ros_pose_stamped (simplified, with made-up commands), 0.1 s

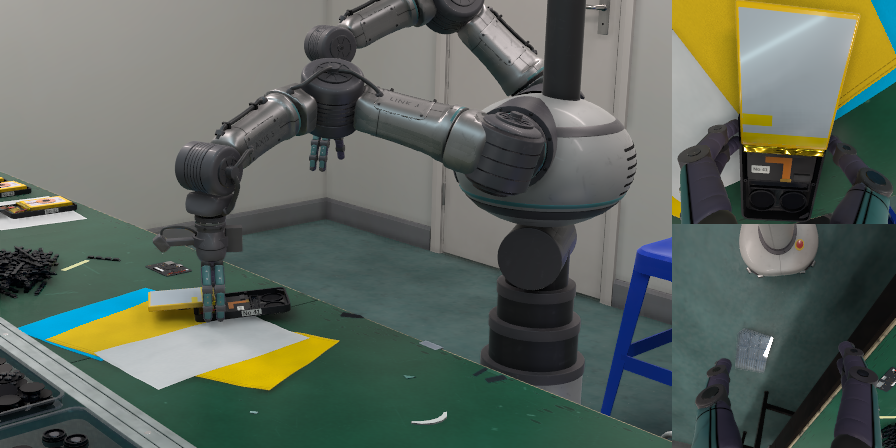R 326 3 880, 0 0 -100, 0 100 0, 83, tips 0 -50 96, 8 49 97, -8 49 97. L 334 380 764, 1 -1 -100, 51 -86 2, 66, tips 0 39 93, 8 -38 95, -8 -38 95. Camera -249 1470 1183, 35 -90 -25, -93 -36 1
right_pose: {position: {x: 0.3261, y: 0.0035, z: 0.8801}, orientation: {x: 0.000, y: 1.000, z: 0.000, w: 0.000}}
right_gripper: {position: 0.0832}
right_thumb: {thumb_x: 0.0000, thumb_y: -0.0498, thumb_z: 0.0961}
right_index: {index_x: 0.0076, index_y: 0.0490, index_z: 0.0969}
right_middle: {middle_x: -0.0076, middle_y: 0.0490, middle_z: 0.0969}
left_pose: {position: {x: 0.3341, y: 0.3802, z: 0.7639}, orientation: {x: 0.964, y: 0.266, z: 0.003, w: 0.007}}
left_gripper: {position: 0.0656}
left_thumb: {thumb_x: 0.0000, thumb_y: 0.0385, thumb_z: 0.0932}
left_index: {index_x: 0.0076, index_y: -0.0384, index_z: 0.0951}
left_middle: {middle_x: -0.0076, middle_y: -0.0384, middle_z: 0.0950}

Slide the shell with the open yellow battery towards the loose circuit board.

right_pose: {position: {x: 0.3260, y: 0.0034, z: 0.8801}, orientation: {x: 0.000, y: 1.000, z: 0.000, w: 0.000}}
left_pose: {position: {x: 0.3439, y: 0.3536, z: 0.7635}, orientation: {x: 0.981, y: 0.193, z: 0.002, w: 0.008}}
left_gripper: {position: 0.0506}
left_thumb: {thumb_x: 0.0000, thumb_y: 0.0265, thumb_z: 0.0930}
left_index: {index_x: 0.0076, index_y: -0.0286, index_z: 0.0958}
left_middle: {middle_x: -0.0076, middle_y: -0.0285, middle_z: 0.0957}
